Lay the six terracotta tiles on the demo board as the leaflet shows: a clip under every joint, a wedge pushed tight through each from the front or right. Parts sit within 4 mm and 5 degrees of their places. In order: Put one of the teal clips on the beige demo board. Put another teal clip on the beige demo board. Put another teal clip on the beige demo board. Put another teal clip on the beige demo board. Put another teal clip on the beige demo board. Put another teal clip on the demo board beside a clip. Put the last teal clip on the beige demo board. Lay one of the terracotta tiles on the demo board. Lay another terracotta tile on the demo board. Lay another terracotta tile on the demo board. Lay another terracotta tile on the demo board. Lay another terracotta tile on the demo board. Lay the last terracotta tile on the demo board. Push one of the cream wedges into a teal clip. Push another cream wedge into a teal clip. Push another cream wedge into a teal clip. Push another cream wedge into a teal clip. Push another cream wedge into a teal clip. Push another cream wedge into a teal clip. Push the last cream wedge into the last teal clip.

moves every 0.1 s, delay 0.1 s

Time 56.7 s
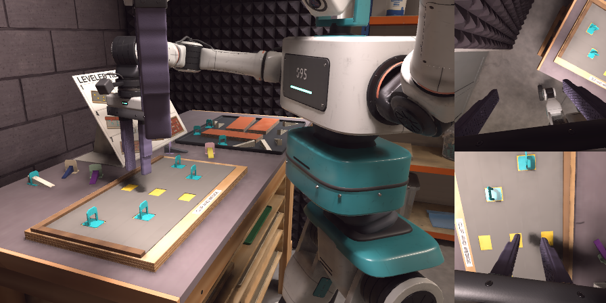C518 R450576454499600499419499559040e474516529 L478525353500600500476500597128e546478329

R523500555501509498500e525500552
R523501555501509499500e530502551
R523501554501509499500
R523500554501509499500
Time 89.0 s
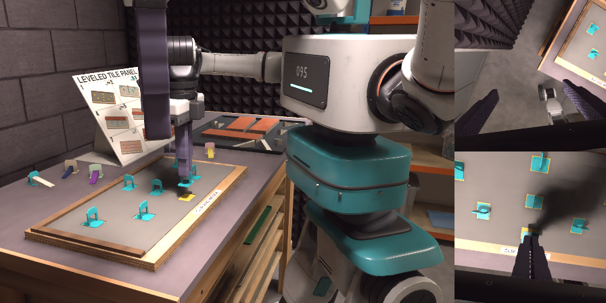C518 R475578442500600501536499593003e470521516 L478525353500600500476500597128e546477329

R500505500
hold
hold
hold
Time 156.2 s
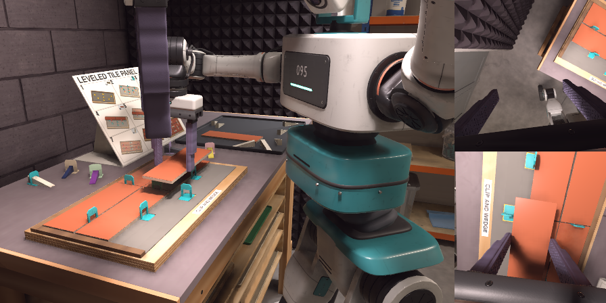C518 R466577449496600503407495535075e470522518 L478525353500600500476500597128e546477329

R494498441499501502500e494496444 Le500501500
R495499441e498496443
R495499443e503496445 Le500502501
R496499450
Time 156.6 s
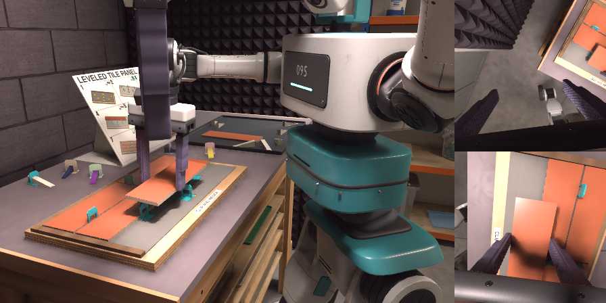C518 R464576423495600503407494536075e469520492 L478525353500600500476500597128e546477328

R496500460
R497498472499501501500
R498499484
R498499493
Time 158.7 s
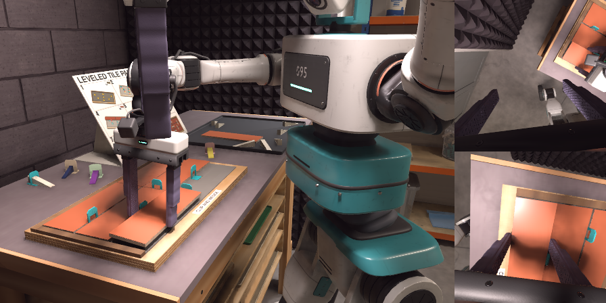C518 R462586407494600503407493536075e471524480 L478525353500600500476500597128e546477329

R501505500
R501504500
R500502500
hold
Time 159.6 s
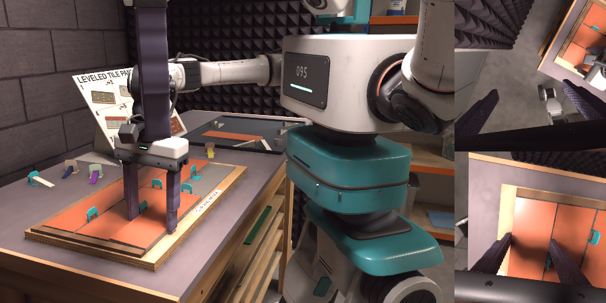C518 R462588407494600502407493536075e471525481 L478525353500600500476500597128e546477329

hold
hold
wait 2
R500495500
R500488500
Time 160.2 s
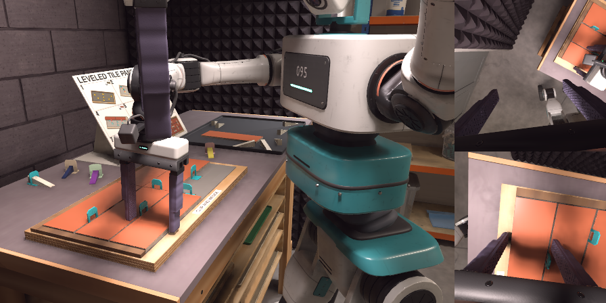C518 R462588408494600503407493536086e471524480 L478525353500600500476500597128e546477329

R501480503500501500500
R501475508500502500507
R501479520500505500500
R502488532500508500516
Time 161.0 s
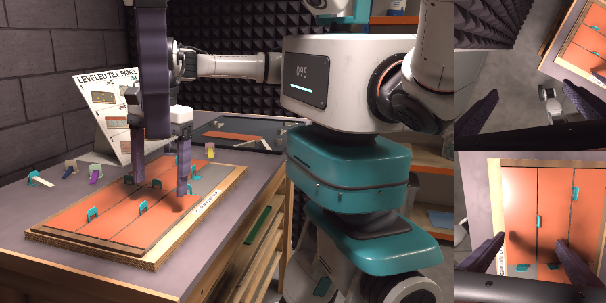C518 R464577428493600502415493553102e469520501 L478525353500600500476500597128e546477329

R507500560500516499500
R508501561500516499503
R508501561500516498500
R508500561500516498500
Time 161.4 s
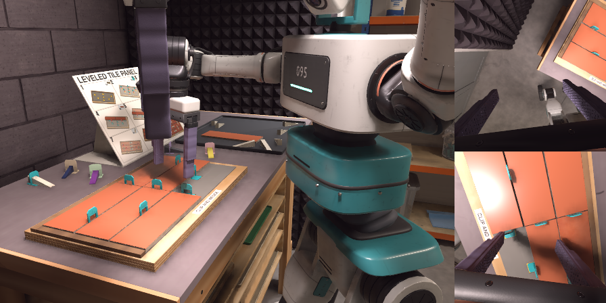C518 R468577458494600501433495574102e476522534 L478525353500600500476500597128e546477329

R509500560500515499500
R510500560500515499500
R510500561500516499500
R510501561500516499500
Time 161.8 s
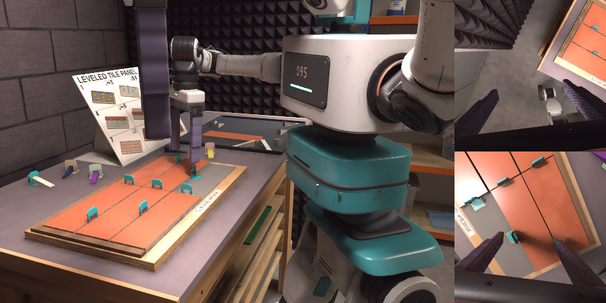C518 R472576485496600501452497588105e494523559 L478525353500600500476500597128e546477329

R511500560500516499500
R511500560500516499500
R511500560500516499500
R512500559500515499500
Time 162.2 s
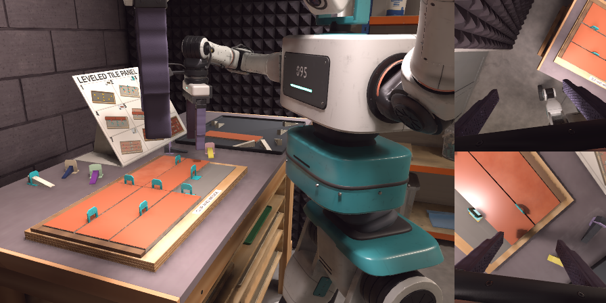C518 R477577511496600500475499597105e522522575 L478525353500600500476500597128e546477329

R513500559500515499500
R513500559500516499500e557499508
R513500559501516499500
R514500559501516499500
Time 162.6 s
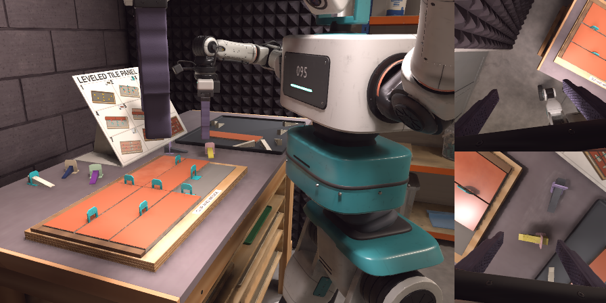C518 R483576538498600500499500600105e548521579 L478525353500600500476500597128e546477329

R515500559500516499500
R515500559500515499500e534500495
R515500558501515499500e527502495
R515500556501515499500e522499495
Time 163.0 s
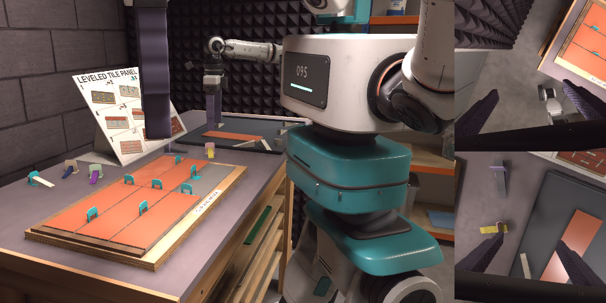C518 R489577561499600499520501598105e562520577 L478525353500600500476500597128e546477329

R513503548501513500500e514499496
R510508538501510500500
R506515525501507500500
R504520514501504499500
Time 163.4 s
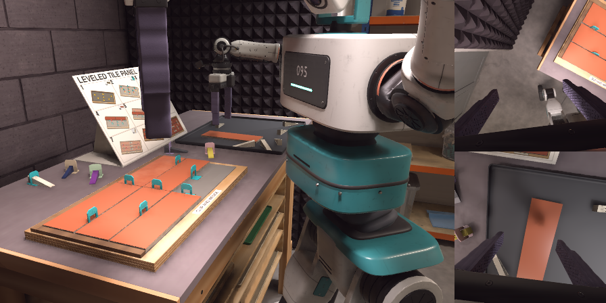C518 R495579584500600499540501591105e570520575 L478525353500600500476500597128e546477329

R502518506
R500512502
R500506500
hold
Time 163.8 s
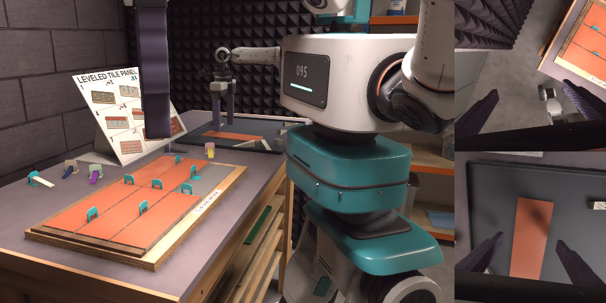C518 R496586586500600500543500591105e570520575 L478525353500600500476500597128e546477329

hold
hold
R499501500500500501482
R499504500500500501480
R499508500
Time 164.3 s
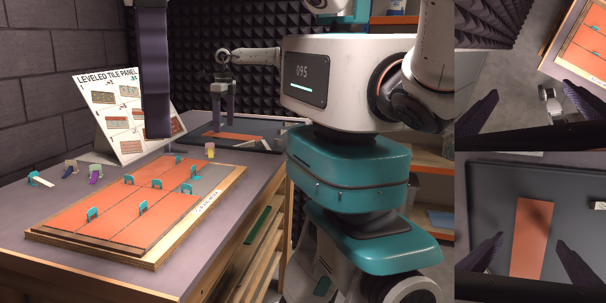C518 R496587586500600500542500591103e570520575 L478525353500600500476500597128e546477329

R500510500
R500511501e500503500
R500511500e498505501
R500508500
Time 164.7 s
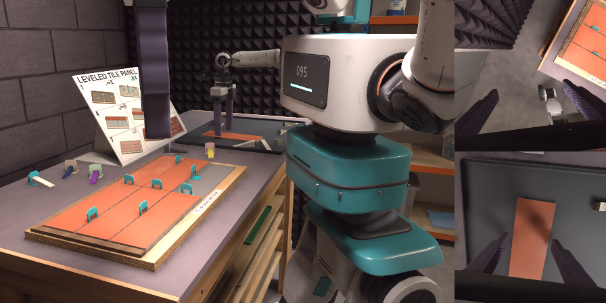C518 R496591586500600500542500591085e570521575 L478525353500600500476500597128e546477329

R499505500
hold
hold
R500500500500500500460
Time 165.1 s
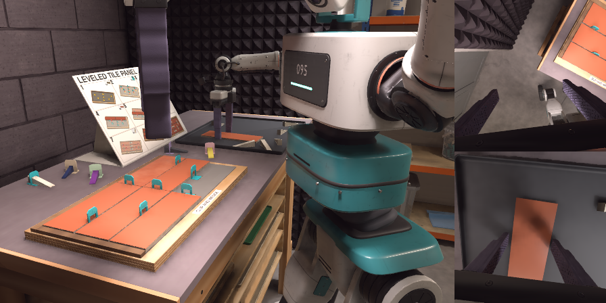C518 R496593586500600500542500591085e570521575 L478525353500600500476500597128e546477328

R501500500500500500460
R501500500500500500460
R500500500
hold
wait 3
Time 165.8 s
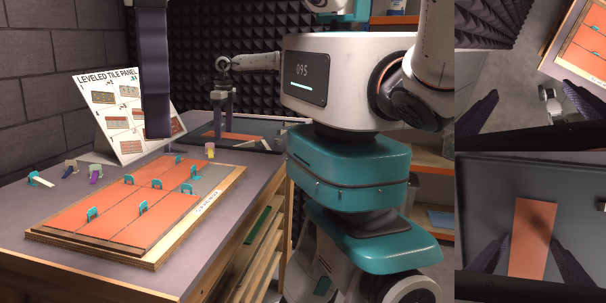C518 R496593586500600500542500591075e570521575 L478525353500600500476500597128e546477328

R500500500500500500490
R500500500500500500490
R500499500500500500490
R500496500
R500491500
R500482500
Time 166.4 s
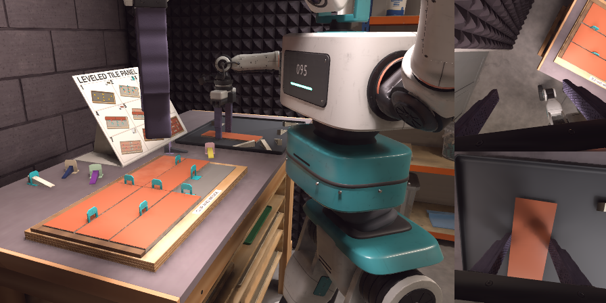C518 R496592586499600500542500591075e570521575 L478525353500600500476500597128e546477328

R500474500
R501471500
R500472500e496501501
R500480500e496502501
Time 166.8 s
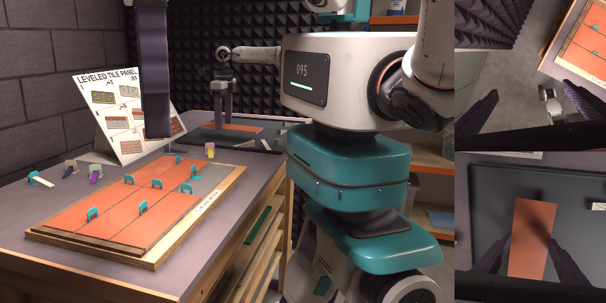C518 R496583586499600500542500591075e570519575 L478525353500600500476500597128e546477328

R500488499
R500494499
hold
R500499500
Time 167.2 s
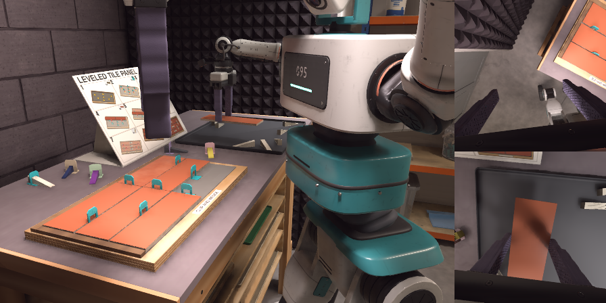C518 R496577586499600500542500591075e570520575 L478525353500600500476500597128e546477329

hold
R500499499
R497499495500498499500
R492499490500496499500
R486499480500492500500
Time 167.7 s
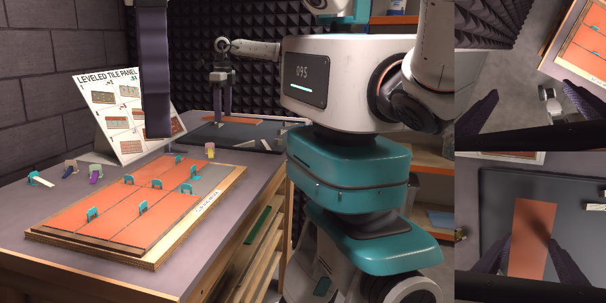C518 R495577585500600500540500591075e569520576 L478525353500600500476500597128e546477329

R480499470500488501500
R475499461500485500500
R473499454500482500500e468502506
R474499450500481501500e467506505
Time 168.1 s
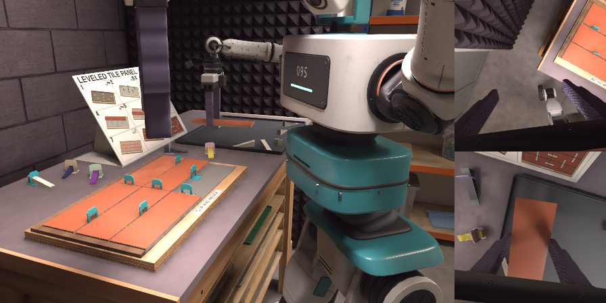C518 R483577567499600501518499598075e557520578 L478525353500600500476500597128e546477329

R476499449500481501500
R480499449500480500500
R483499448500480500500
R486499448500481501500
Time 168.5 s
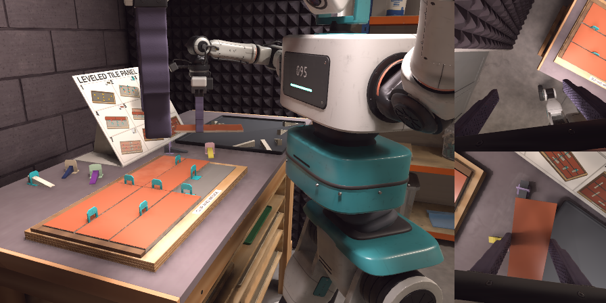C518 R474577545498600502487498599075e540521579 L478525353500600500476500597128e546477329

R489499448500481501500
R492499448500480500500
R495499448500480500500
R498500448500481500500
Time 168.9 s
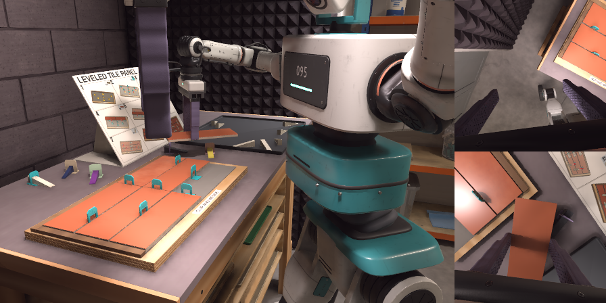C518 R470577521496600502458497591075e522522575 L478525353500600500476500597128e546477329

R502499447501481500500
R505499447501480500500e455501477 Le500500500
R507499447500480500500e457499473
R510499447500481500500e456500468
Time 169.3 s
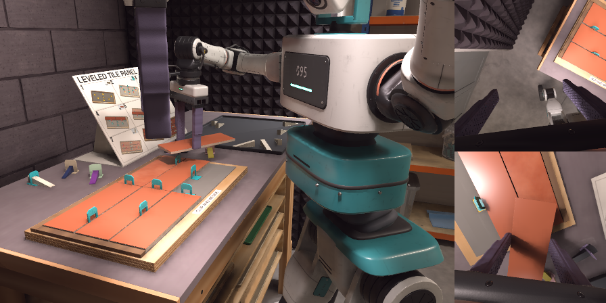C518 R471577497496600502433496574075e501523565 L478525353500600500476500597128e546477329

R514499446501481500500e456501463
R517499446501481501500e458500458
R519499448501481500500e461498454
R519499455501484500500e469498456
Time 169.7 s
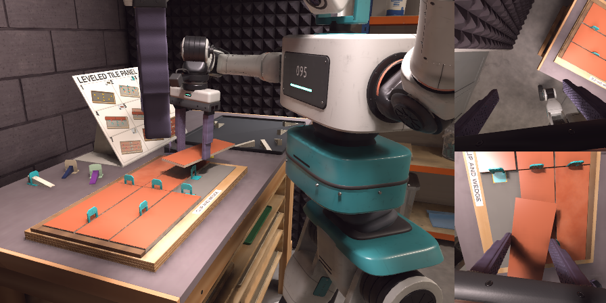C518 R478577473494600503414494551075e482522546 L478525353500600500476500597128e546477329

R517499464500487500500e478498462
R512500475500491500500e486499474
R507500485500495499500e493498483
R504499494
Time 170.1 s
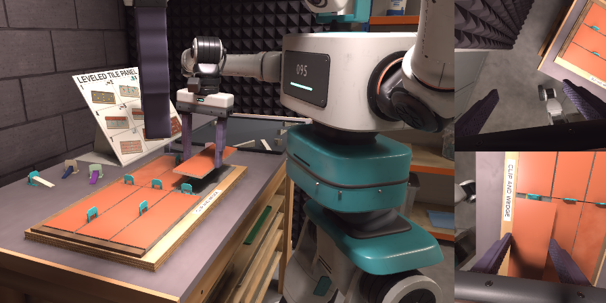C518 R484577461494600502408493537075e475522533 L478525353500600500476500597128e546477329

R501498499500499500500
hold
hold
hold
R500502500
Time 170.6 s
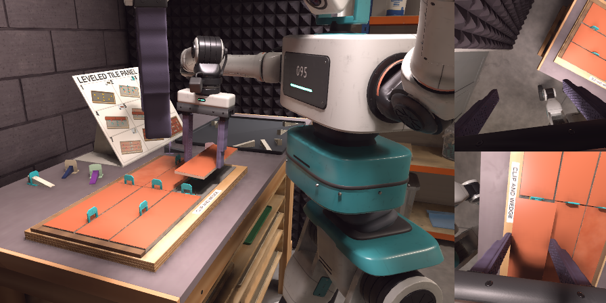C518 R484577461494600502407493537075e475522533 L478525353500600500476500597128e546477329

R500505500
R500508500
R500510500
R500509500
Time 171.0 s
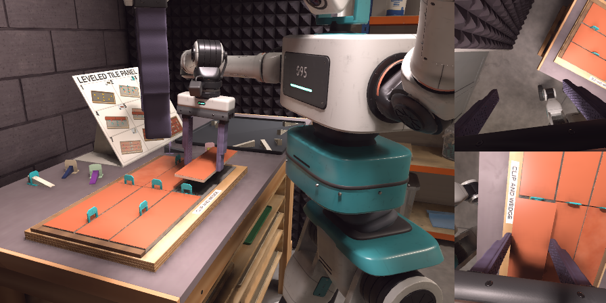C518 R484580461494600502407493537075e475524533 L478525353500600500476500597128e546477329

R499506500
R498505499
R497506498
R498506498
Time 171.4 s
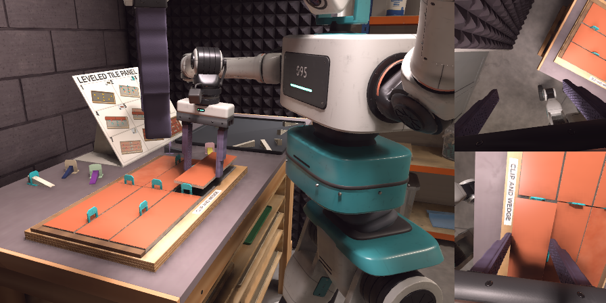C518 R483583461494600502407493537075e475525533 L478525353500600500476500597128e546477329

R498505499
R499504500
R500503500
R500504500
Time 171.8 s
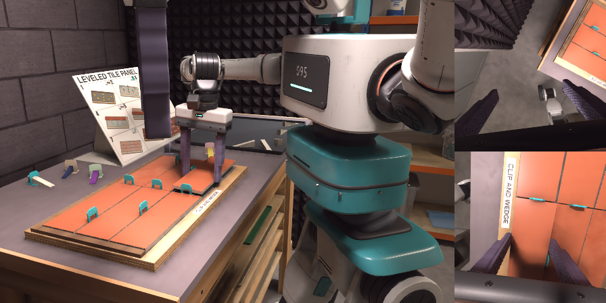C518 R483586460494600502407493537075e475527533 L478525353500600500476500597128e546477329

R500505500
R500504500
hold
R501500500
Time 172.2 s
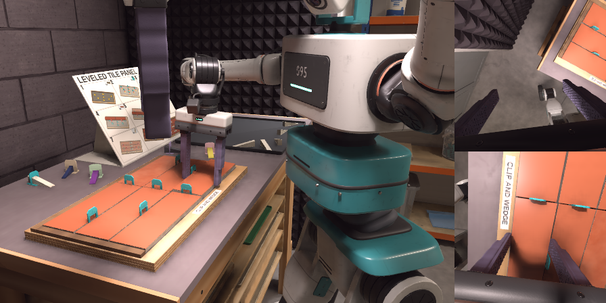C518 R483588460494600502407493537075e475528533 L478525353500600500476500597128e546477329

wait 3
R500500500500500500514
R500500500500500500511
hold
hold
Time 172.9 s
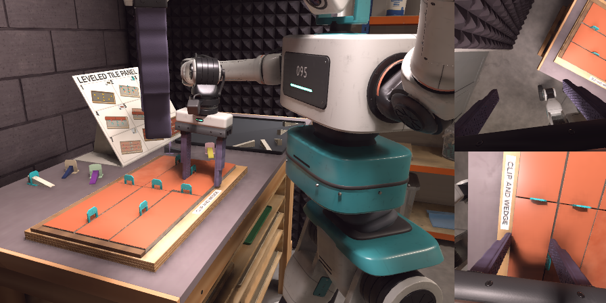C518 R483588460494600502407493537087e475528533 L478525353500600500476500597128e546477329

hold
hold
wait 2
R500495500
R500489501
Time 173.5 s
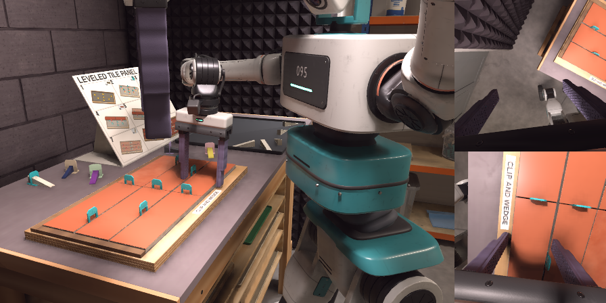C518 R483587460494600502407493537086e475527533 L478525353500600500476500597128e546477329

R500481502500502500500
R499475506500504500488
R498479516500507500500
R497487527499512500463
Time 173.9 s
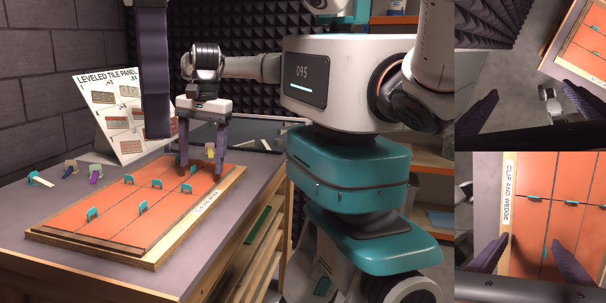C518 R482578464494600502410493543083e477523536 L478525353500600500476500597128e546477329

R496494539499518500500
R495498549499523500479
R496500554498526500500
R496500557498527499500
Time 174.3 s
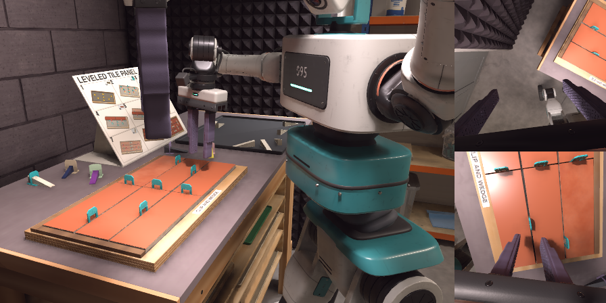C518 R481576484494600501429495570039e492523557 L478525353500600500476500597128e546477329

R496500558499527499500
R496500557500527500500
R497500557500527500500
R497500558499528500500
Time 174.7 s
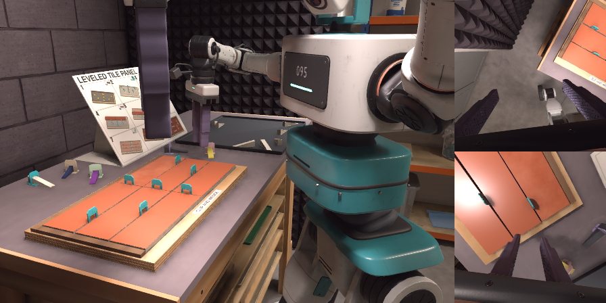C518 R479576510495600501464498593039e519522574 L478525353500600500476500597128e546477329

R498500558499528500500
R499500558500527499500e547499510
R499500558500527499500e540500505
R499500557500527500500e535499502
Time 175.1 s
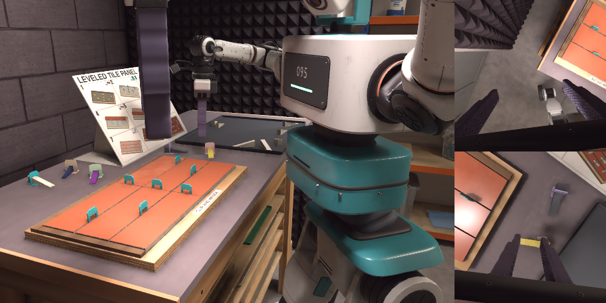C518 R479576536497600500506500600039e541521579 L478525353500600500476500597128e546477329

R499500558500527500500e532498501
R500500558500527500500e524498499
R501500557500527500500e520500499
R501500557500527499500
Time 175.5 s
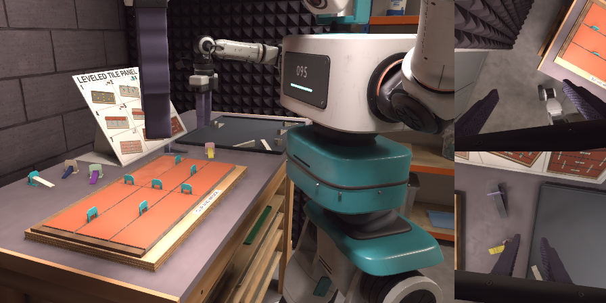C518 R479576562497600500547501588039e553520579 L478525353500600500476500597128e546477329

R501500558500528499500
R502500558501527500500
R503500558501527500500e500500500
R503499558500527500500e493502501
